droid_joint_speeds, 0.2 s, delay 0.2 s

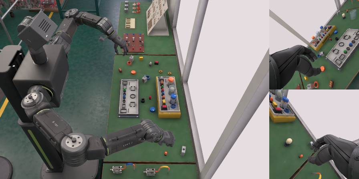R joints 100 51 -107 80 91 -45 12, 642 -279 132, -1 0 -100, 95 33 -1, 22, tips 13 23 104, 20 57 105, 5 58 105, -8 34 55, -18 33 50. L joints 125 91 -111 135 81 -69 33, 410 300 209, 1 -1 -100, -97 24 -1, 28, tips 13 -19 105, 20 -60 105, 5 -60 105, -8 -34 55, -18 -32 50. Torso joints 722. Base. Camera 498 -819 1090, 0 68 -74, 100 1 1

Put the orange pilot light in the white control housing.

[-0.19, -0.08, 0.01, -0.14, 0.00, 0.14, -0.08, 0.68, 0.000, 0.000, 0.000, 0.000, 0.000, 0.000, 0.000, 0.000, 0.000, 0.000, 0.000, 0.000, 0.000, 0.000, 0.000, 0.20, 0.20, -0.32, -0.02, -0.10, 0.04, -0.20, 0.65, 0.000, 0.000, 0.000, 0.000, 0.000, 0.000, 0.000, 0.000, 0.000, 0.000, 0.000, 0.000, 0.000, 0.000, 0.000, 0.002, 0.000, 0.000, 0.00]
